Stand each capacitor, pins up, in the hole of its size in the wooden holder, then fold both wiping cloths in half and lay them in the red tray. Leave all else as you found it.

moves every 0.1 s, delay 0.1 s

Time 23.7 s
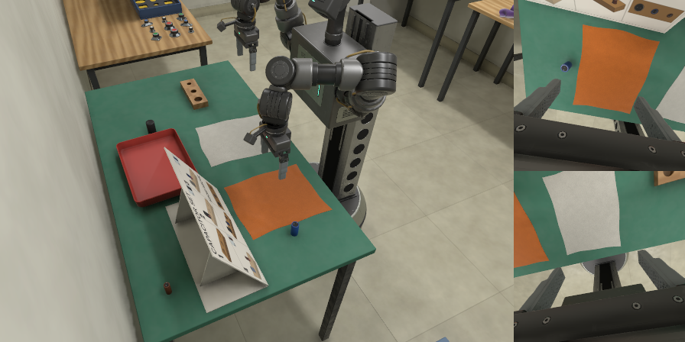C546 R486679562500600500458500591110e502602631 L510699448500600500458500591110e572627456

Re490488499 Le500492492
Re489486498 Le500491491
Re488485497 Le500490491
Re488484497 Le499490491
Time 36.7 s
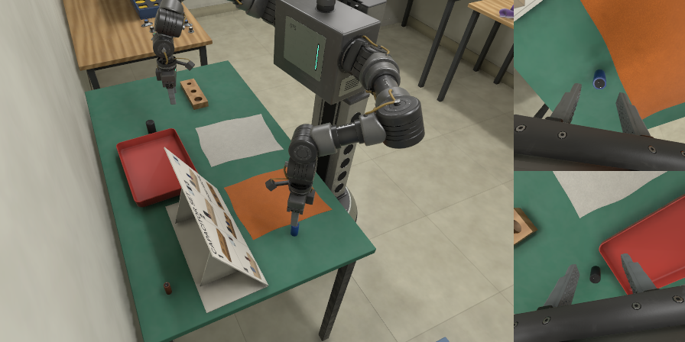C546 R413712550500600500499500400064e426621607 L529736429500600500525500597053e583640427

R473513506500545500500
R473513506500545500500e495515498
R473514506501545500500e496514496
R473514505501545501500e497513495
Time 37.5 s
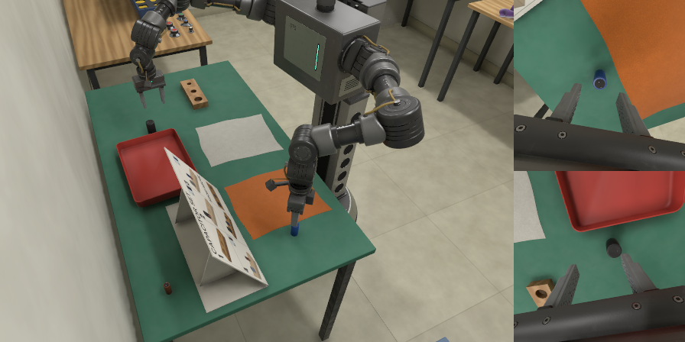C546 R392723554500600500406500465064e422635605 L529736429500600500525500597053e583640427

R481517504500532500500
R485520503500526501500
R489522502500520501500
R493520502500512500500
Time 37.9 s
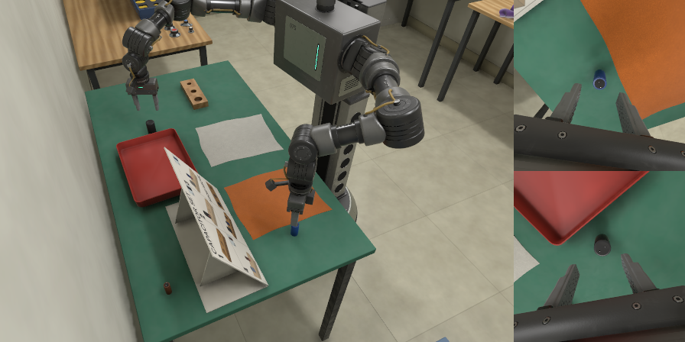C546 R386731556500600500400500503064e421643603 L529736429500600500525500597053e583640427

R496515501500506500500
R498508500
hold
hold
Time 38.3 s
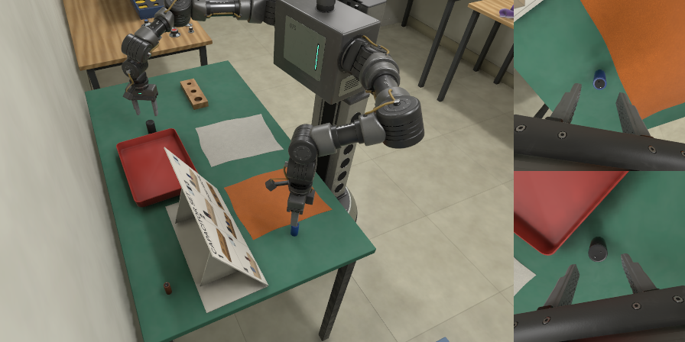C546 R385735556500600500400500508064e421646601 L529736429500600500525500597053e583640427

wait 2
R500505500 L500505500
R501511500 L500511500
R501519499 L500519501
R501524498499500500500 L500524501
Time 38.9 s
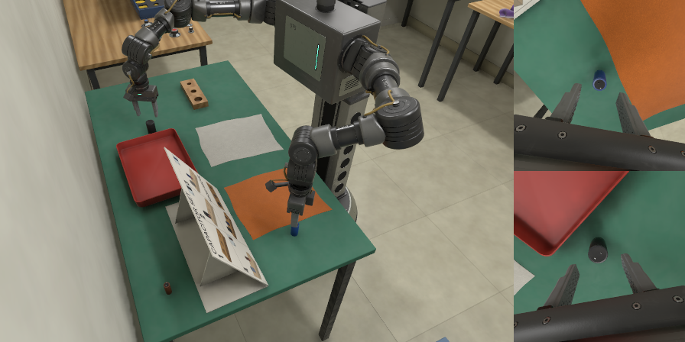C546 R385738556500600500400500508064e421649601 L529739428500600500525500597053e582642426

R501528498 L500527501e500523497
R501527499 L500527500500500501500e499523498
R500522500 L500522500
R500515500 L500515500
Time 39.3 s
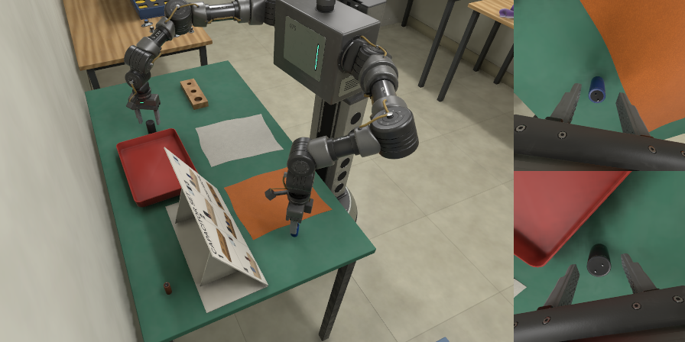C546 R385748555500600500400500508064e421656600 L529749429500600500525500597053e581650426

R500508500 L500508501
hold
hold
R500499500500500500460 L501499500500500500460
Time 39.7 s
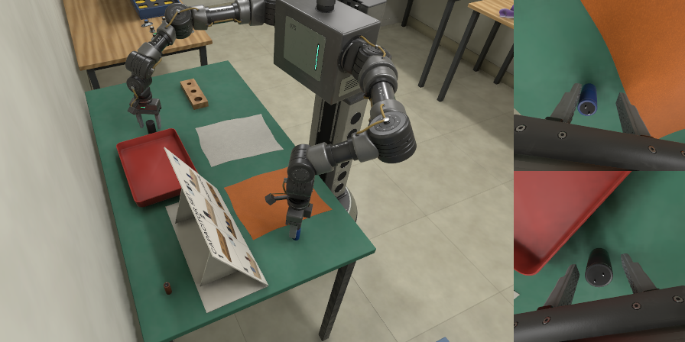C546 R385751555500600500400500508064e421657599 L529752429500600500525500597053e581651426

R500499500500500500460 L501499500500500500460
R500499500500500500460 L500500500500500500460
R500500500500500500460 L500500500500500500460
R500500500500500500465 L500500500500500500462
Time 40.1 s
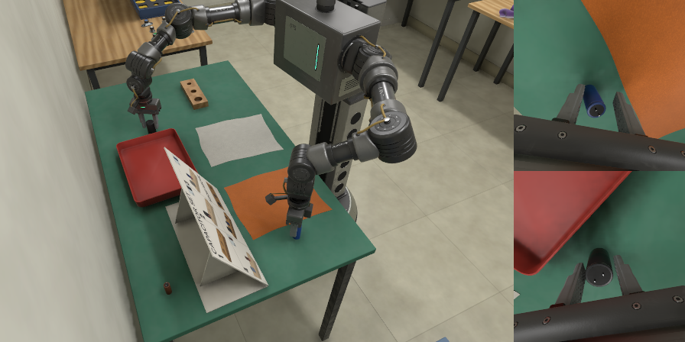C546 R385751555500600500400500508035e421657599 L529752428499600499525501597032e581651426

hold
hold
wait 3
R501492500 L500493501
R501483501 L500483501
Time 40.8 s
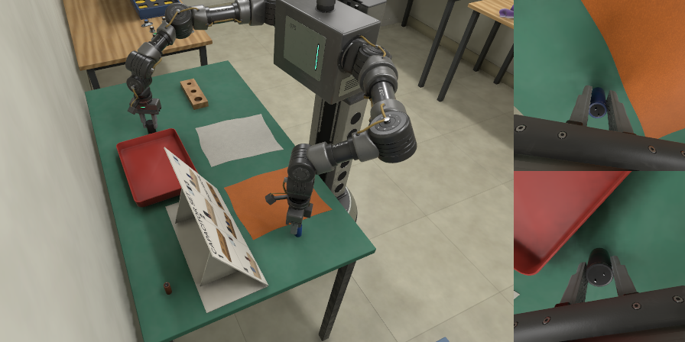C546 R385750555500600500400500508034e421657599 L529752429500600500525500597024e581651426

R503472504e498476510 L500467500501500500500
R507467509e497473517 L501457500
R516472519 L501455500
R525482530 L501462500500500499500
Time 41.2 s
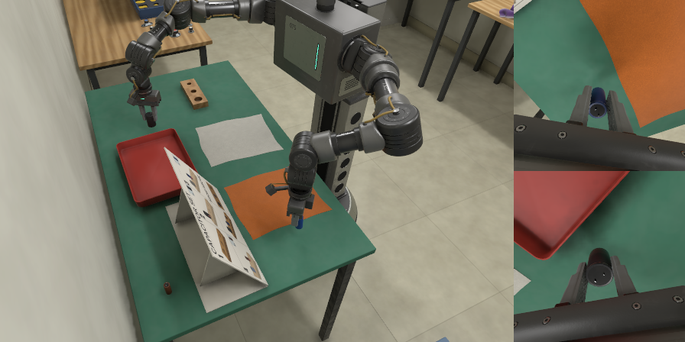C546 R388739559500600500400500508034e419648607 L529737429499600501525500597024e585643426

R532492539 L500476500
R536496544 L499489500
R539499547e501495556
R540500547
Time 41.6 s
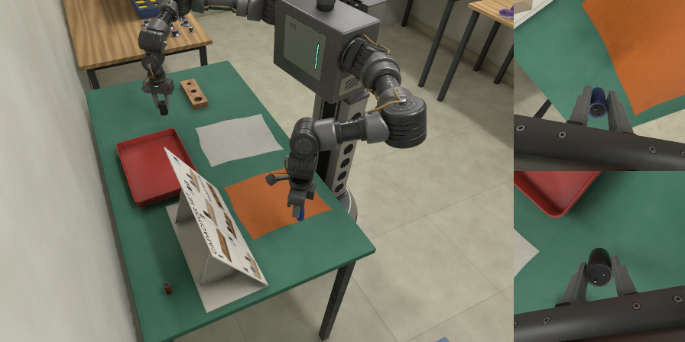C546 R401737575499600499400500508034e418645629 L529731429500600501525499597024e585640426

R540500546
R540500547 L500499500
R539500547
R538501546e513502545
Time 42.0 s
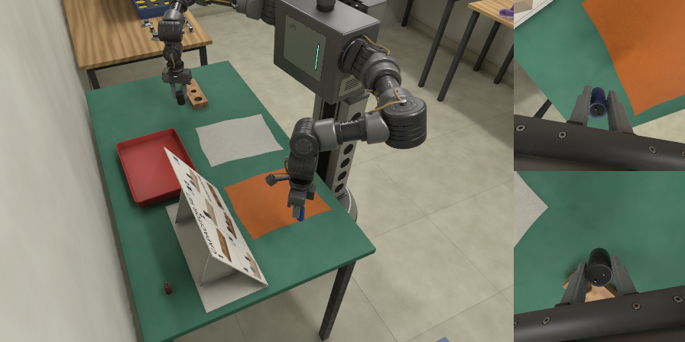C546 R416737594500600499400500508034e421646650 L529731429500600501525499597024e585640427

R534504540
R528508532
R518510521
R509510511
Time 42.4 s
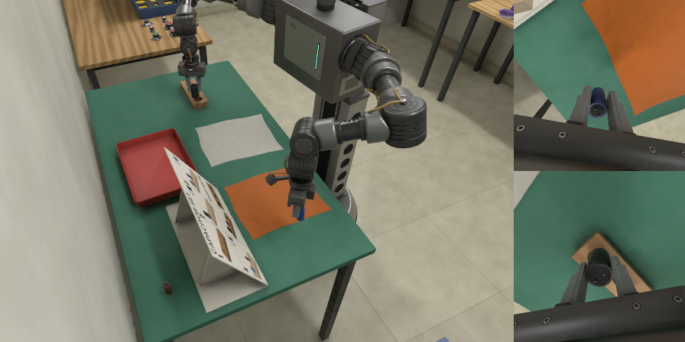C546 R427740607500600499400500508034e425648663 L529730429500600501525499597024e585640426

hold
hold
hold
hold
R500502500
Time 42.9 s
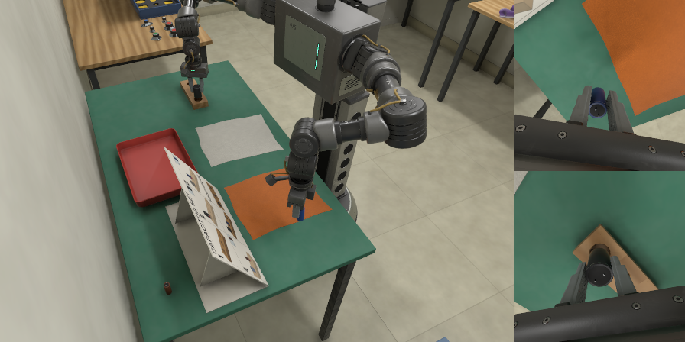C546 R428741608500600500400500508034e425649664 L529731429500600501525499597024e585640426

R499506499
R499509499
R500510500
R500511501
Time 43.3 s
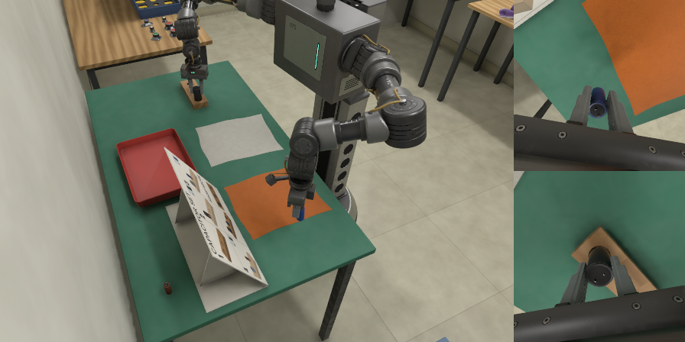C546 R428744608500600500400500508034e425650663 L529731429500600501525499597024e585640426

R500511500
R500510500
R500507500
R500504500
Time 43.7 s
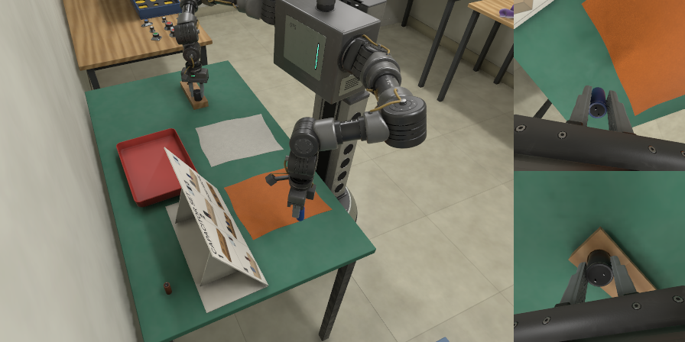C546 R428748608500600500400500508034e424653662 L529731429500600501525499597024e585640426

hold
hold
hold
R500500501500500500521
hold
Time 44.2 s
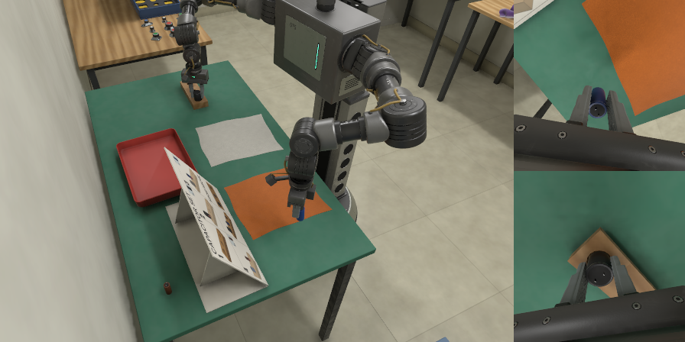C546 R428749608500600500400500508035e424653662 L529731429500600501525499597024e585640426

hold
hold
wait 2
R500496500 L496500504
R500490500 L489500510
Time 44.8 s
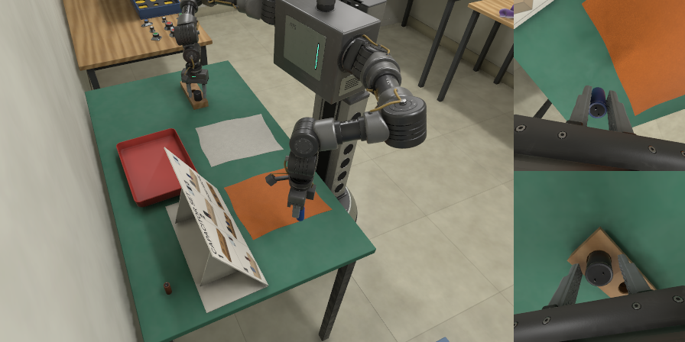C546 R428749608500600500400500508055e424653662 L529731429500600501525499597024e585640426

R500480500 L477500519
R500470500e503481503 L464499529
R500468500e504480502 L456499536
R500475500501500501500e502485501 L453499539e446496513
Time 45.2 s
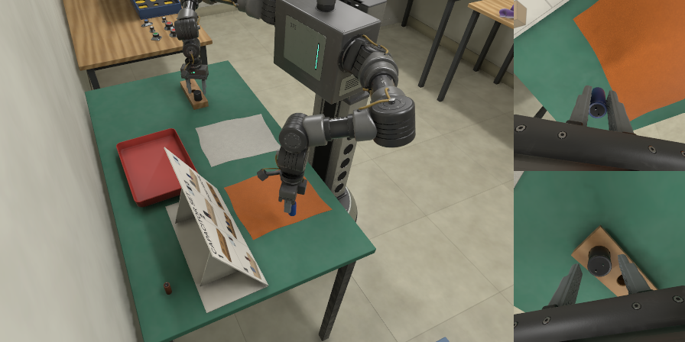C546 R428740608500600500400500508055e426647664 L518730437500600501525499597024e571639428

R500486501 L453500539e446495516
R500493500 L452499539e448495518
L453500539e449499521
L453499538e450502524
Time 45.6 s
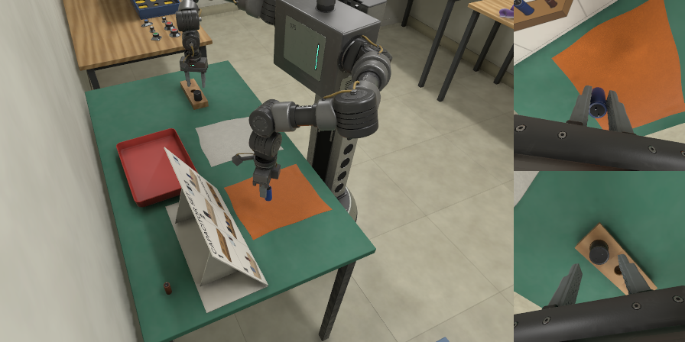C546 R428734608499600500400499508055e426645664 L499730452501600501525499597024e550638435

L452499538e450501528
L453500538e452501531
L452499539
L453499539
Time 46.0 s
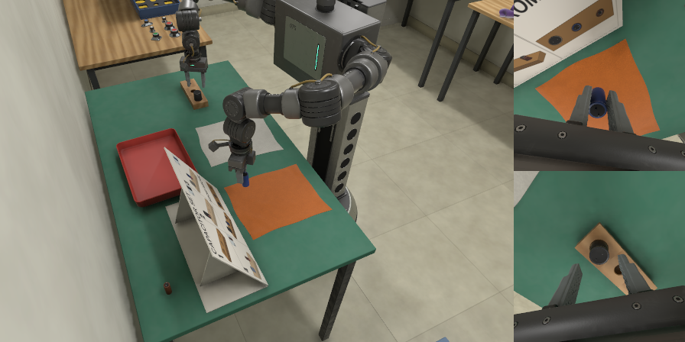C546 R428734608499600501400499508055e426645664 L480730467501600501525499597024e530639447

L453500539
L453500538
L453500538
L454499538e463503552
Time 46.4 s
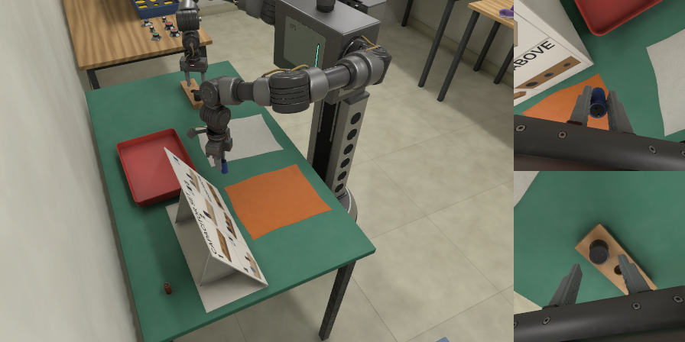C546 R428734608499600501400499508055e426645664 L461730482501600501525499597024e513641464

L460499534
L469499526
L481500515
L492500506
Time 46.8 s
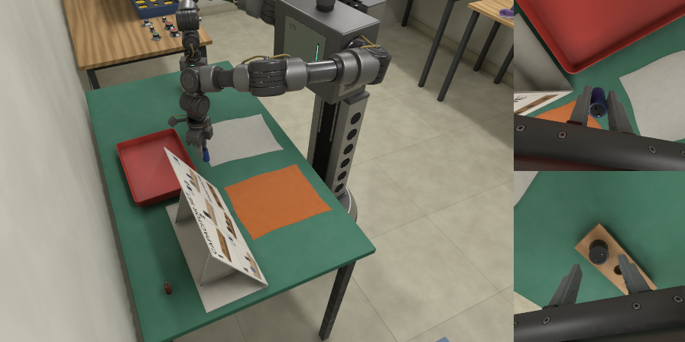C546 R428734608499600500400499508055e426645664 L446730494501600500525499597024e502643480

hold
hold
L500499500
R500500500
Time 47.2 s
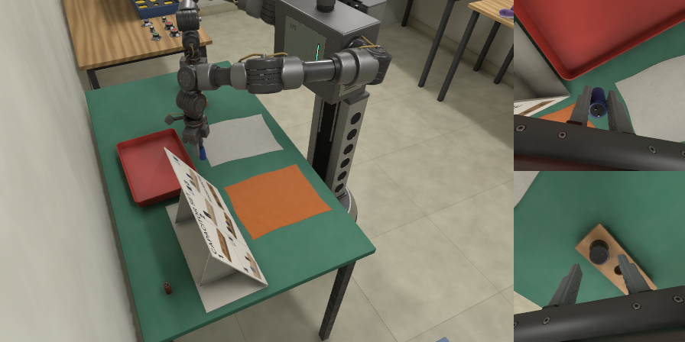C546 R428734608499600500400499508055e426645664 L445730494500600501525499597024e502643481

hold
B500500495
B500500485
B500500473
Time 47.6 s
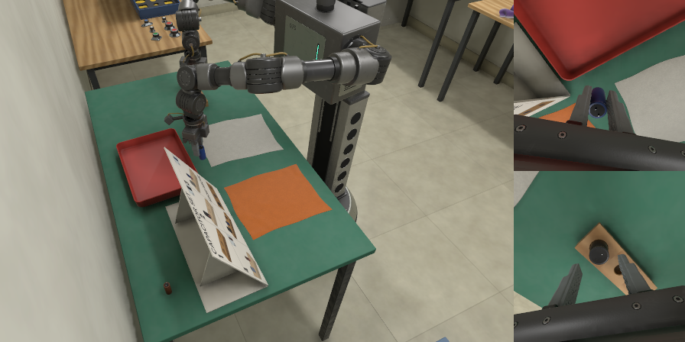C546 R428734609499600501400499509055e427645666 L444730495500600501526499597024e500643482

R500500502 B500500463
L499500502499501500500 B500500454
R501500502 B500500446
L500499501 B500500438
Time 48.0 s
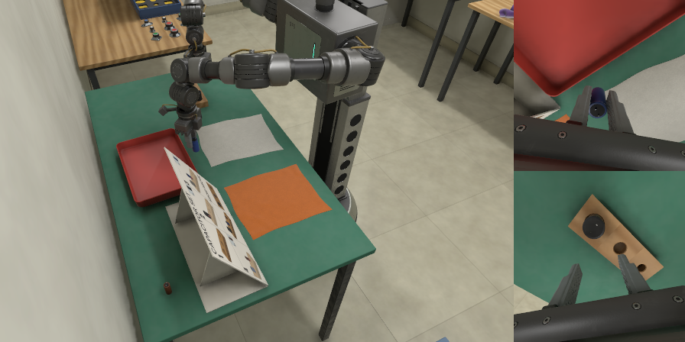C546 R432734625499600501402499520055e439645683 L434730510500600500537500593024e488643492

B500500431
B500500427
L500500501 B500500424
B500500420
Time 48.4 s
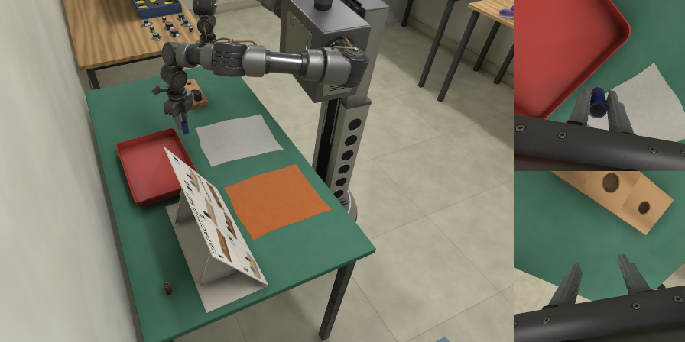C546 R444734651499600501408499540055e464645708 L422730539500600500556500583024e470643510

B500500419
B499500419
B499500422
L501499500 B500500426
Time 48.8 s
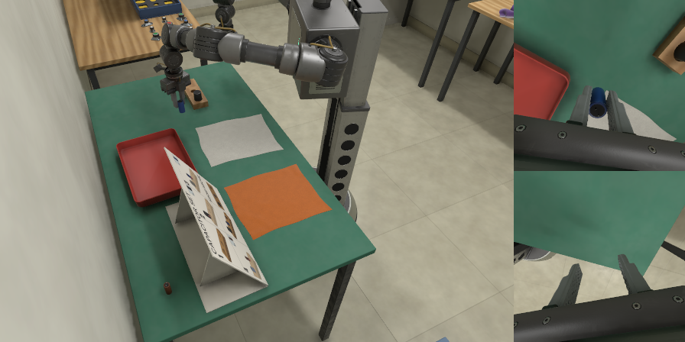C546 R463734678500600501421499561055e497645728 L416730574500600500574500567024e455643535

B500500430
B500500436
L500500499 B500500444
B500500452
